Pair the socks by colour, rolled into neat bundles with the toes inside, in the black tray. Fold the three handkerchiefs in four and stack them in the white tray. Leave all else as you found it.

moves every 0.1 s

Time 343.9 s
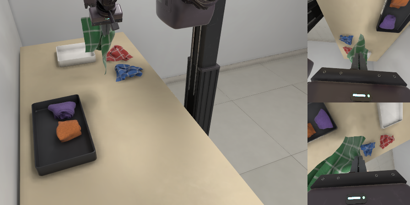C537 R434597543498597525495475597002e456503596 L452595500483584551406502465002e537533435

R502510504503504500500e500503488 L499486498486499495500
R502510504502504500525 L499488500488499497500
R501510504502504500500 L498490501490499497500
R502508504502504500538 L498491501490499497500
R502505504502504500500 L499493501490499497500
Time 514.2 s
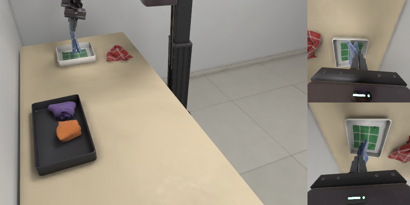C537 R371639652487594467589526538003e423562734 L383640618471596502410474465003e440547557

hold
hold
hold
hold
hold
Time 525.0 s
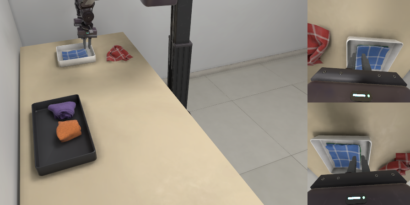C537 R383673668500596473591511539014e428575739 L395673634485599508407488465017e436570571

R502477499502500495500 L501476499502500495500
R501477499502500495500 L501476499502500495500
R501484499 L502485499
hold
hold
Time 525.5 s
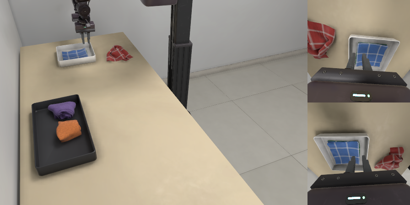C537 R383665668505597475592505539020e426571738 L395666634491599510406495465020e436565569

L501499500
hold
hold
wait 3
R502500499
hold
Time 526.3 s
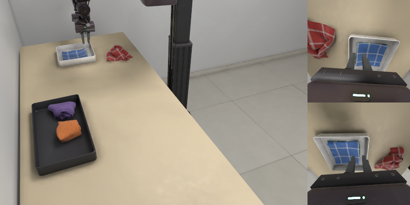C537 R383665668505597475592506539020e426571738 L395666634491599510406495465020e436565569

hold
hold
L525500501501496499500
L549500502501493499503
L555500503501492500500e504505486
R502498499 L552501503501491499504e503505491
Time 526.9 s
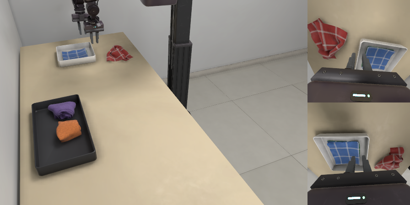C537 R383665668505597475592505539020e426571738 L411666635490599510410496457020e437567563

L550503503501491498500
L547503504501491499500
L542503504501491499500
L541504504501491499503
L538505504501492499500e501511504
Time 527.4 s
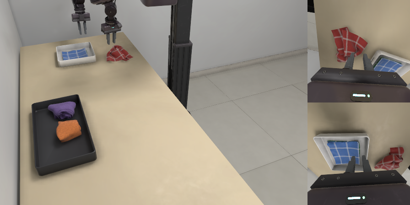C537 R383665668505597475592505539020e426571738 L435668638491599510419498442027e439573561

L536506504501492499500e500509506
L534509506501492499500
L533513506500493499500
L532518506500493500500
L529522505500493500500
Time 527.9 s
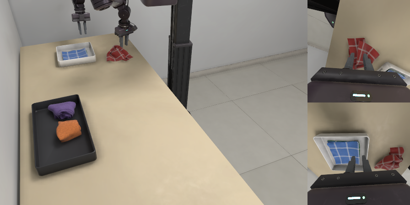C537 R383665668505597475592506539020e426571738 L452673641491599510427500432027e440582567

L522523504500494500500
L515522502500494500500
L508520501e503510504
L503517500
L501515499
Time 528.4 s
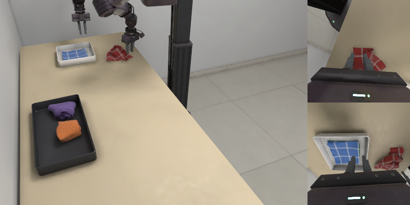C537 R383665668505597475592506539020e426571737 L461686642490599509434500425027e442590572

L501513499
L501507499
hold
hold
L503506500500498500500
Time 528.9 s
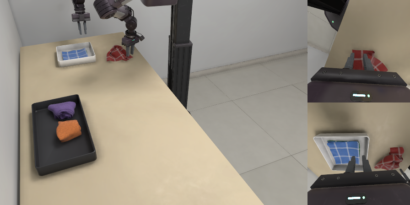C537 R383665668505597475592506539020e426571738 L461690642490599509434500425027e443592571

L505512500500497500500
L505511499
L502507499
L501505499
L501503499
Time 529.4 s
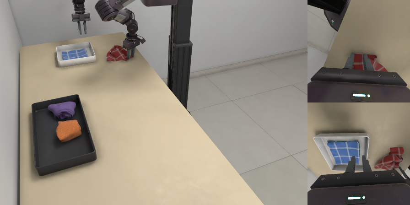C537 R383665668505597475592506539020e426571738 L462695642490599509436500423027e444595572

hold
hold
L501501499500500500494
hold
hold
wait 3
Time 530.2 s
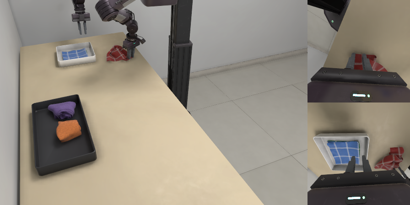C537 R383665668505597475592506539020e426571737 L462695642490599509436500423021e444595572

L501501499500500500496
hold
hold
hold
L501501499500500501495
hold
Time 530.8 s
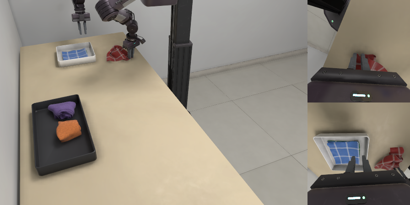C537 R383665668505597475592506539020e426571737 L462695642489599509436500423013e444595572

hold
hold
L501501499500500500497
L501501499500500500505
hold
hold
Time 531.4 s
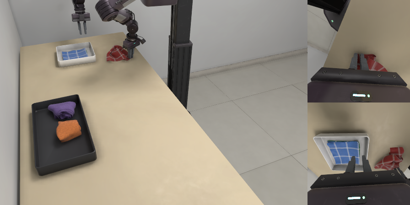C537 R383665668505597475592506539020e426571737 L462695642489599509436500423008e444595572

L501501499500500500497
hold
L501501499500500500507
hold
hold
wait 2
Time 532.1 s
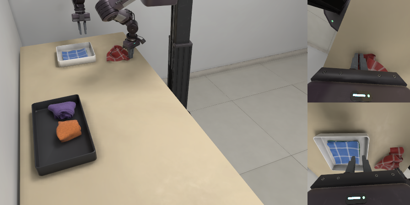C537 R383665668505597475592506539020e426571737 L462695642489599509436500423004e444595572

hold
L500501499500500500497
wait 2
L501501499500499500504
hold
L501501499500500500490
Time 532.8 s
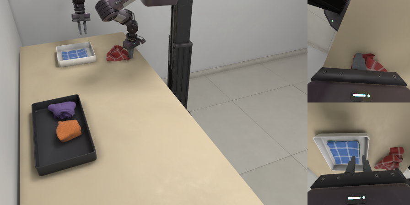C537 R383665668505597475592506539020e426571737 L462695642489599509436500423000e445595572

hold
hold
hold
hold
hold
hold
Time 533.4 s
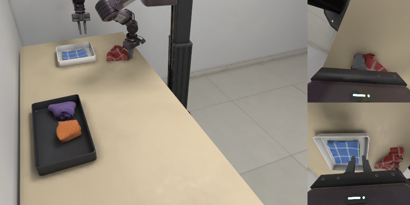C537 R383665668505597475592506539020e426571737 L462695642489599509436500423000e445595572

L501493498e497494499
L501485497e496491497
L501481497e496491495
L502481496e496491495
L502481496
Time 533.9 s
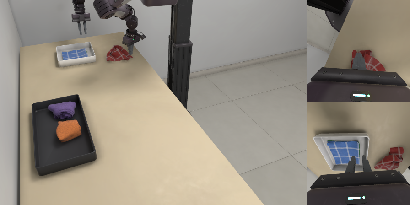C537 R383665668505597475592505539020e426571737 L462687641489599509436500423000e443591570

L501482496
L501489498
hold
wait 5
L502500499
hold
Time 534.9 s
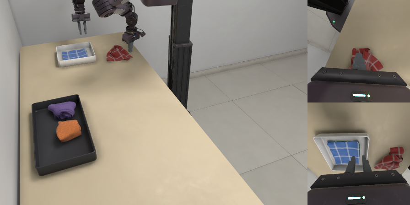C537 R383665668505597475592506539020e426571738 L462683640489599509436500423000e442589569

hold
hold
L499504503499500499510
L498508506497500497515
L499509507497500496500
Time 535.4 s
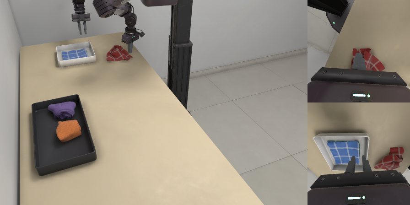C537 R383665668505597475592506539020e426571738 L461685642492599507436500423000e442590572

L500508506497500496522
L500508503497500496500
L501509501497500496500
L501510500
L501510499
